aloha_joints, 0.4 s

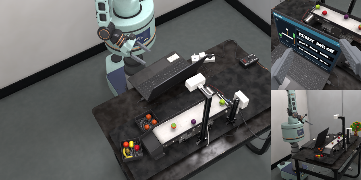R joints 42 28 0 137 88 55 10, 444 -117 305, 64 53 -56, 69 -71 11, 80. Torso joints 254. Camera 1394 -576 1460, -55 22 -80, 49 87 -10
[0.730, 0.480, 0.002, 2.398, 1.538, 0.962, 0.183, 1.00, 0.254]

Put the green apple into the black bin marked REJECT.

[0.550, 0.528, 0.114, 2.347, 1.849, 0.799, 0.196, 0.50, 0.254]
